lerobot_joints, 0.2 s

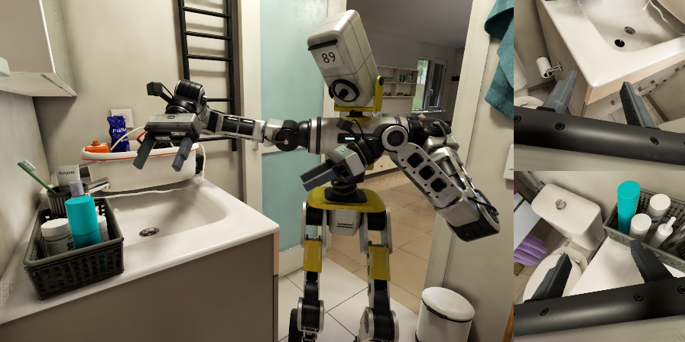R joints -16 99 36 105 -95 63 25, 498 -442 184, 73 -3 -68, -4 -100 0, 80. L joints 53 7 -48 119 -119 76 4, 351 -142 117, 13 -86 -50, -99 -15 0, 60. Torso joints 313. Camera 955 -129 297, -94 -22 -25, -22 98 -2
{"right_j1.pos": -16.1, "right_j2.pos": 98.6, "right_j3.pos": 35.6, "right_j4.pos": 104.9, "right_j5.pos": -95.2, "right_j6.pos": 62.6, "right_j7.pos": 24.7, "right_grip.pos": 73, "left_j1.pos": 52.9, "left_j2.pos": 6.8, "left_j3.pos": -47.7, "left_j4.pos": 118.6, "left_j5.pos": -119.5, "left_j6.pos": 75.5, "left_j7.pos": 3.9, "left_grip.pos": 54, "t1.pos": 312.9}

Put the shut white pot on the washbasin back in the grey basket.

{"right_j1.pos": -15.1, "right_j2.pos": 97.4, "right_j3.pos": 35.7, "right_j4.pos": 106.7, "right_j5.pos": -96.8, "right_j6.pos": 63.4, "right_j7.pos": 26.2, "right_grip.pos": 73, "left_j1.pos": 52.9, "left_j2.pos": 6.8, "left_j3.pos": -47.7, "left_j4.pos": 118.6, "left_j5.pos": -119.6, "left_j6.pos": 75.5, "left_j7.pos": 4.0, "left_grip.pos": 54, "t1.pos": 312.9}
